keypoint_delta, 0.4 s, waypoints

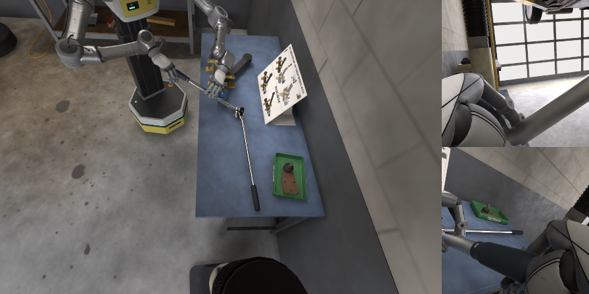R -193 815 874, 30 93 -19, 60 -35 -72, 0, tips 18 48 132, 25 55 135, 5 45 131, -11 47 129. L -20 894 866, -53 76 -38, -12 38 92, 5, tips 17 -39 133, 28 -60 136, 6 -60 135, -11 -65 131. Base. Camera 1025, 6 87 50, 100 -7 0

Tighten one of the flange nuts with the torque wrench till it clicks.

R504499504486502490485502490t500499500i500501500m500501500r500501500 L501498501500498495499502504t502471487i493521490m499509496r500505499 B500500500
